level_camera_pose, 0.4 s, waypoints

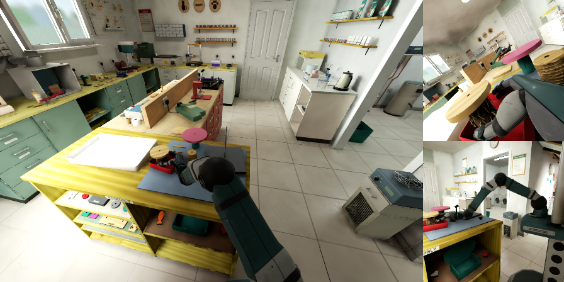R -268 614 674, -91 25 34, 35 0 94, 79, tips 15 0 124, 21 94 125, 4 94 125. Base. Head 0 36. Camera 1537, 0 59 81, 100 0 0
R433654418409525534535500594079t500500500i500500500m500500500 B500500500 E500500

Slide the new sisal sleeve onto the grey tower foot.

R452648400411526537538497593080
